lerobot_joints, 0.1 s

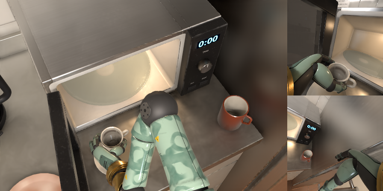R joints 151 5 84 81 114 91 -106, 340 30 339, 0 0 -100, 100 0 0, 81, tips 13 -10 103, 18 89 104, 3 90 105. L joints 109 32 -41 137 -8 94 97, 274 450 48, 83 9 -54, 10 -100 -1, 49, tips 12 -8 104, 18 -70 105, 3 -69 105. Torso joints 763. Camera -44 255 823, 52 17 -84, 32 -95 0
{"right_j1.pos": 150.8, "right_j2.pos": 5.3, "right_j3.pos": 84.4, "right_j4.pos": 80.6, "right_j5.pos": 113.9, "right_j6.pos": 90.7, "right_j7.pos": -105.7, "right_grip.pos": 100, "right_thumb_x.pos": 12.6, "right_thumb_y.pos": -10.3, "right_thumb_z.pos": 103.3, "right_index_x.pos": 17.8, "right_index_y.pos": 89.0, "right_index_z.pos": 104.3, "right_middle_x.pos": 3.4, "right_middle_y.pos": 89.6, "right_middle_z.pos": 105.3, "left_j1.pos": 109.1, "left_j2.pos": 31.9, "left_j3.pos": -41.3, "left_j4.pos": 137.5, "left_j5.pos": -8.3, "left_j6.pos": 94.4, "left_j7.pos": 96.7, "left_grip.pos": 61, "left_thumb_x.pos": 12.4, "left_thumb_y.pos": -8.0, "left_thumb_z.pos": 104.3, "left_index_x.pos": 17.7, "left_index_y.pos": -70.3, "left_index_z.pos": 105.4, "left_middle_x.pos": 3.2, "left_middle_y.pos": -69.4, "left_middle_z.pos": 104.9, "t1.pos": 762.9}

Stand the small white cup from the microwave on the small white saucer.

{"right_j1.pos": 150.7, "right_j2.pos": 5.3, "right_j3.pos": 84.3, "right_j4.pos": 80.6, "right_j5.pos": 113.8, "right_j6.pos": 90.6, "right_j7.pos": -105.7, "right_grip.pos": 100, "right_thumb_x.pos": 12.6, "right_thumb_y.pos": -10.3, "right_thumb_z.pos": 103.3, "right_index_x.pos": 17.8, "right_index_y.pos": 89.0, "right_index_z.pos": 104.3, "right_middle_x.pos": 3.4, "right_middle_y.pos": 89.6, "right_middle_z.pos": 105.3, "left_j1.pos": 102.7, "left_j2.pos": 37.0, "left_j3.pos": -37.0, "left_j4.pos": 138.3, "left_j5.pos": -8.8, "left_j6.pos": 102.2, "left_j7.pos": 94.4, "left_grip.pos": 43, "left_thumb_x.pos": 13.7, "left_thumb_y.pos": -18.1, "left_thumb_z.pos": 103.7, "left_index_x.pos": 17.0, "left_index_y.pos": -64.1, "left_index_z.pos": 104.5, "left_middle_x.pos": 3.4, "left_middle_y.pos": -64.7, "left_middle_z.pos": 104.2, "t1.pos": 762.9}
